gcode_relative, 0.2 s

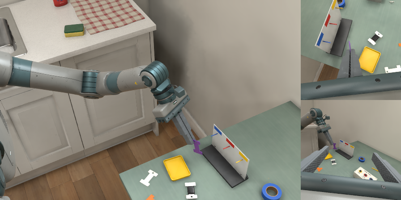R 494 -516 290, 70 68 -20, 70 -71 3, 128. L 674 -128 101, 27 -48 -84, -86 -51 1, 1. Camera 304 -834 1063, 23 68 -70, 93 -37 -5

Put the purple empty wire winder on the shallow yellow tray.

T2 G91 G1 X-12.0 Y-1.2 Z-2.1 A-2.8 B5.2 C5.0 S0.0
